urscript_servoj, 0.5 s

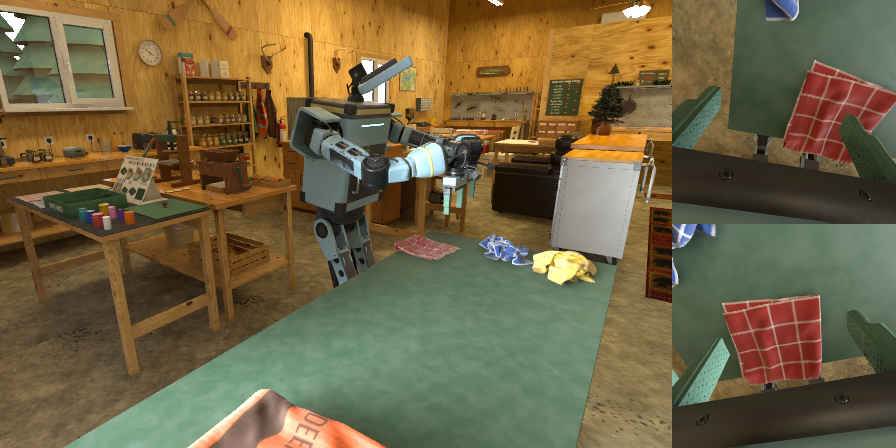R joints 76 15 -64 79 65 -104 56, 506 -78 1001, 0 0 -100, 0 -100 0, 110. L joints 77 22 -68 87 71 -102 59, 486 107 1001, -1 0 -100, -1 -100 1, 110. Torso joints 516. Base. Camera 1033 -1465 1374, -59 76 -29, 79 61 -2
servoj([1.3239, 0.2636, -1.1231, 1.3762, 1.1361, -1.8105, 0.9748]) # right
rq_move(0) # right
servoj([1.3479, 0.3893, -1.1943, 1.5183, 1.2308, -1.7755, 1.0250]) # left
rq_move(0) # left
set_torso([0.516])
set_base([0.000, 0.000, 0.0000])

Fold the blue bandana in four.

servoj([1.3481, 0.3884, -1.1945, 1.5176, 1.2307, -1.7757, 1.0253]) # left
set_base([0.022, 0.006, 0.0017])
